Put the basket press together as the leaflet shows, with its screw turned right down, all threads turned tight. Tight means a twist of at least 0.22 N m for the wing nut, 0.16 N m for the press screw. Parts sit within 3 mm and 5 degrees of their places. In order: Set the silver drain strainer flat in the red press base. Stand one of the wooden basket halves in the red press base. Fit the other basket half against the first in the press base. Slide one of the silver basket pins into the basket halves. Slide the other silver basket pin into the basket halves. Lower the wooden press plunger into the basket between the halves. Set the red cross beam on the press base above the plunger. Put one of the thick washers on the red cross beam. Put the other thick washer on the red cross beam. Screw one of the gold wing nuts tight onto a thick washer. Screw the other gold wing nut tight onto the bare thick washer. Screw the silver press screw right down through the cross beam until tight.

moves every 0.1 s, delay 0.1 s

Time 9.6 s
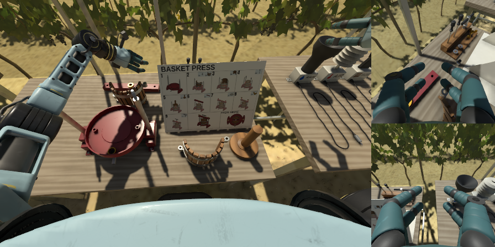C559 R614556353496548588600500505040t519472631i519528631m481528631r481472631e629563237 L451608391555568548565500424030t519523631i519477631m481477631r481523631e411577289

B495516444
B494519435
B493520431
B494520432
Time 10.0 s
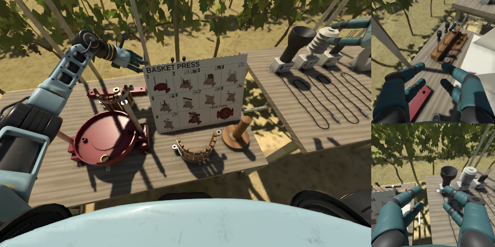C559 R614556353496547588600500505040t519472631i519528631m481528631r481472631e629563237 L451608391555568548565500424030t519523631i519477631m481477631r481523631e411577289

B494518439
B495514451
B497509466
B499504483
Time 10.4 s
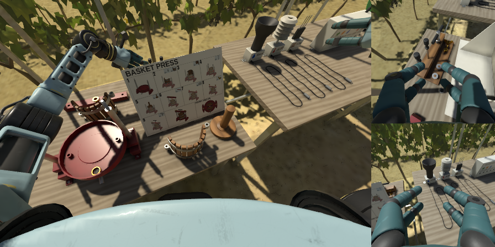C559 R614556353496547588600500505040t519472631i519528631m481528631r481472631e630563237 L452608391555568548565500424030t519523631i519477631m481477631r481523631e412577289

hold
hold
hold
hold
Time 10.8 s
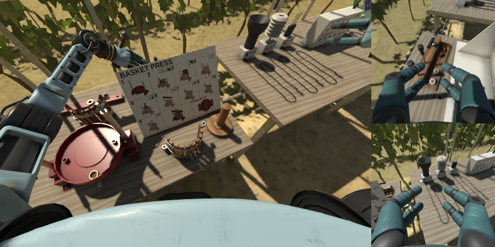C559 R614556353496548588600500505040t519472631i519528631m481528631r481472631e629563237 L451608391555568548565500424030t519523631i519477631m481477631r481523631e411577289

L496507493
L493517487500501500500
L488530479499502501500
L484539473499503501500
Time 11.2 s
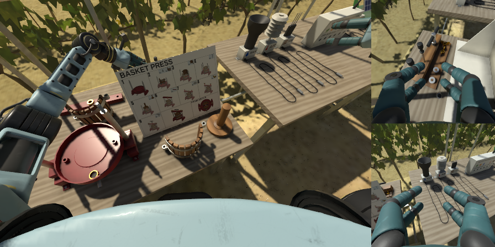C559 R614556353496547588600500505040t519472631i519528631m481528631r481472631e629563237 L451609390555568548566500424030t519523631i519477631m481477631r481523631e410578287

L482545469499503501500
L482546468499503501500
L485539473499502501500
L489529479499502501500
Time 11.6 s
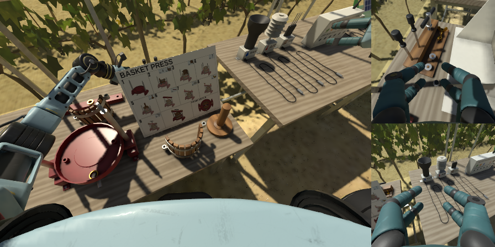C559 R614556353496547588600500505040t519472631i519528631m481528631r481472631e629563237 L445625380556570545563500422030t519523631i519477631m481477631r481523631e403585279

L493516488
hold
hold
hold
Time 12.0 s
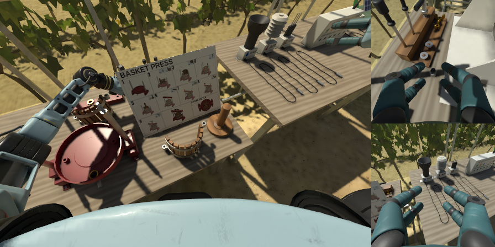C559 R614556353496547588600500505040t519472631i519528631m481528631r481472631e630563237 L442632375556570544562500421030t519523631i519477631m481477631r481523631e401588275

hold
L505506503
L511513507499499500500
L515518510
L514518511t500494500i500506500m500506500r500494500
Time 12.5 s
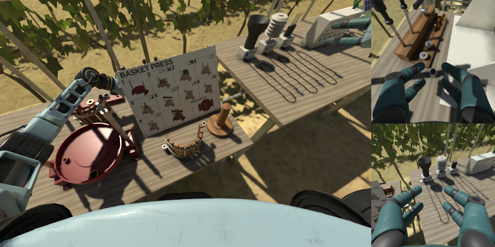C559 R614556353496547588600500505040t519472631i519528631m481528631r481472631e630563237 L443634376556570544562500421030t519523631i519477631m481477631r481523631e403588276

L512515509
L510513507t500494500i500506500m500506500r500494500
L506508504t500494500i500506500m500506500r500494500
Lt500494500i500506500m500506500r500494500
